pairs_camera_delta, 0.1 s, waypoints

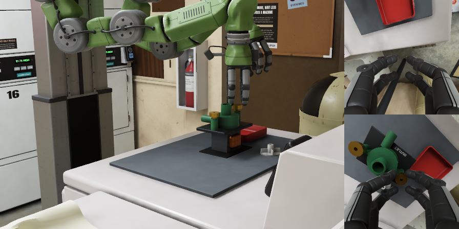R 178 -41 1261, 2 98 22, 6 -22 97, 13, tips 18 -15 147, 18 15 146, -18 15 146, -18 -15 146. L 274 -142 1476, 28 96 5, -50 10 86, 16, tips 18 16 147, 18 -16 147, -18 -16 147, -18 16 147. Base. Camera 378, -2 -98 -22

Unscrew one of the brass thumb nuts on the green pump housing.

R: position x=+0 y=-1 z=+0 rotation rx=+0.8 ry=+38.7 rz=+8.8 grip=+1 thumb thumb_x=+0 thumb_y=+0 thumb_z=+0 index index_x=+0 index_y=+1 index_z=+0 middle middle_x=+0 middle_y=+0 middle_z=+0 ring ring_x=+0 ring_y=+0 ring_z=+0 | L: position x=+0 y=+0 z=+0 rotation rx=-0.3 ry=+0.1 rz=+0.5 grip=+1 thumb thumb_x=+0 thumb_y=+0 thumb_z=+0 index index_x=+0 index_y=+0 index_z=+0 middle middle_x=+0 middle_y=+0 middle_z=+0 ring ring_x=+0 ring_y=+0 ring_z=+0 | base forward=+0 left=+0 turn_left=+0.0
